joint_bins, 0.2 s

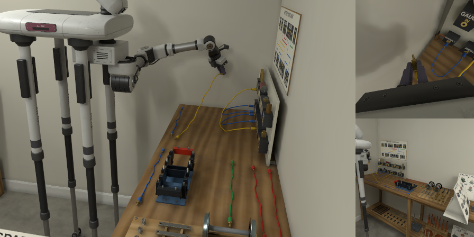R joints -92 98 77 87 107 78 -44, 693 509 242, 38 43 -82, 74 -67 -1, 12. Torso joints 684. Base. Camera 740 -1475 717, -14 92 -37, 98 17 4

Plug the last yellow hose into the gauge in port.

142 135 119 101 113 127 164 1 128 128 128 128
